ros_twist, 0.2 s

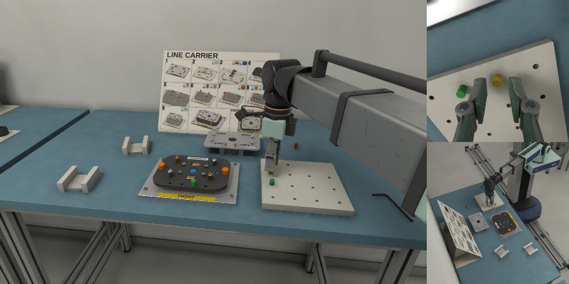R 317 -645 902, 0 0 -100, -29 -96 0, 26. Base. Camera 385 -22 1279, 12 -88 -46, -99 -14 0

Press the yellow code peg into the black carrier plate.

twist: {linear: {x: 0.000, y: 0.000, z: -0.044}, angular: {x: 0.00, y: 0.00, z: 0.00}}
gripper: {position: 0.026}
cmd_vel: {linear: {x: 0.000, y: 0.000}, angular: {z: 0.00}}
